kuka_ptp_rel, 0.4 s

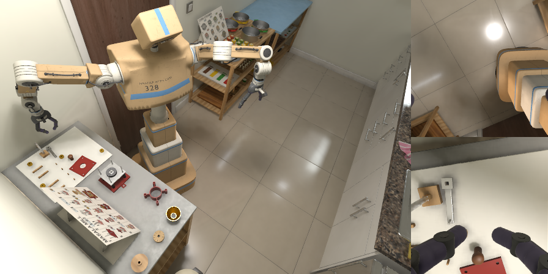R joints -7 115 -118 102 33 15 -18, -93 -635 178, 0 1 -100, -24 97 1, 24, tips 0 -21 146, 0 20 146. L joints 126 -13 104 91 84 35 -76, 384 414 403, 0 0 -100, 0 -100 0, 126, tips 0 75 146, 0 -74 147. Torso joints 642. Base. Camera 1031 -376 1305, -48 38 -79, 50 86 10

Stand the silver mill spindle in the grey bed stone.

R: PTP_REL {A1 2.56, A2 -7.07, A3 0.99, A4 -23.57, A5 1.18, A6 12.43, A7 -1.68}
R: GRIP(24.1)
L: PTP_REL {A1 -0.03, A2 0.16, A3 -0.03, A4 -0.03, A5 -0.01, A6 -0.02, A7 -0.13}
